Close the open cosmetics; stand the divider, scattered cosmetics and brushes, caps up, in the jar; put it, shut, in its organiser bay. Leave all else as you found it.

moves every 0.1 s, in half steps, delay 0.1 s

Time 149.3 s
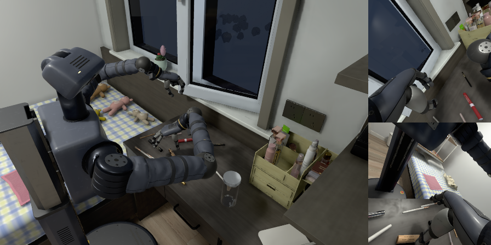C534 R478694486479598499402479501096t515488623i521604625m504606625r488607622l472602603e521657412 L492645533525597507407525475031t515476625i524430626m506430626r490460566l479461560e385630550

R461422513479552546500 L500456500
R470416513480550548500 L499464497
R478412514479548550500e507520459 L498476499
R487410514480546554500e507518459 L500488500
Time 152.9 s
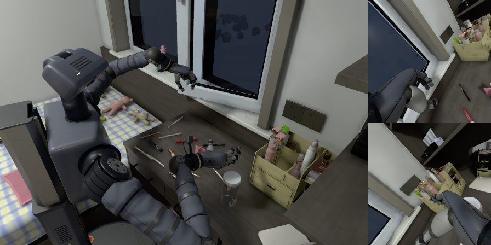C534 R544660442545517588589500454096t515488623i521604625m504606625r488607622l472602603e516665338 L508634521525597503404525488031t515476625i524430626m506430626r490460566l479461560e404626552

R501500498 L501500498 B505500429
R501500498 L501500498 B505500430
B505500434
L498498499500502500500 B504500440
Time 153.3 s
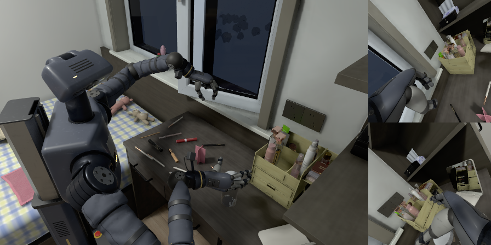C534 R549659413563516576577500436096t515488623i521604625m504606625r488607622l472602603e499665317 L532634498525597498404525508031t515476625i524430626m506430626r490460566l479461560e436626550

B503500449
B503500462
R499500502 L498500504 B502500476
R500500504 L498500504500498500500
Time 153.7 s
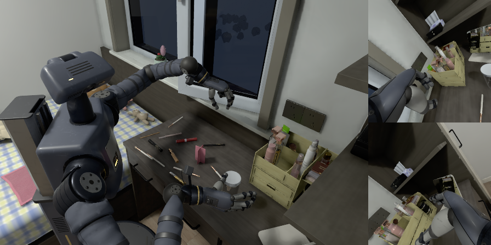C534 R549659393573516566567500426096t515488623i521604625m504606625r488607622l472602603e485665304 L544634479524597494406525523031t515476625i524430626m506430626r490460566l479461560e459626544

L498500505
R498498504 L497498503
hold
hold
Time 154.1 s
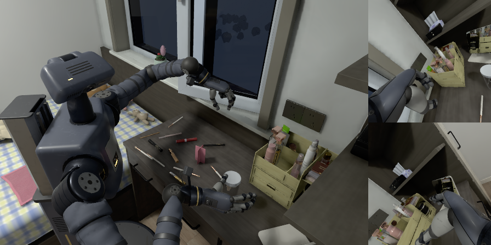C534 R549659393574516566567500425096t515488623i521604625m504606625r488607622l472602603e483665303 L544634479524597494406525523031t515476625i524430626m506430626r490460566l479461560e461626544

hold
hold
hold
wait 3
R501506492 L502506486501508503500t500506500i500494500m500494500
